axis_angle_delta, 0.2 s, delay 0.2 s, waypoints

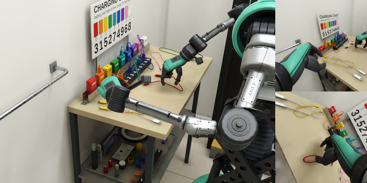R 392 -89 40, 7 -11 -99, 85 53 0, 27, tips 15 18 125, 15 76 126, 7 44 74, -10 40 66, -22 39 59. L 457 300 162, 7 -62 -78, -78 45 -43, 14, tips 15 -27 125, 15 -68 126, 7 -43 74, -10 -41 66, -21 -39 60. Base. Camera 17 1188 744, 33 -80 -50, -91 -40 4

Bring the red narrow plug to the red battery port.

right position: 0.0 -0.2 2.0; rotation: -0.85 0.50 -0.15 0.1; gripper: 2.7; thumb: 0.0 -0.1 0.0; index: 0.0 0.1 0.0; middle: 0.0 -0.1 -0.1; ring: 0.0 0.0 0.0; little: 0.1 0.0 0.0
left gripper: 1.4; thumb: 0.0 0.0 0.0; index: 0.0 0.0 0.0; middle: 0.0 0.0 0.0; little: 0.0 0.0 0.0
base: 0.0 -0.1 0.0
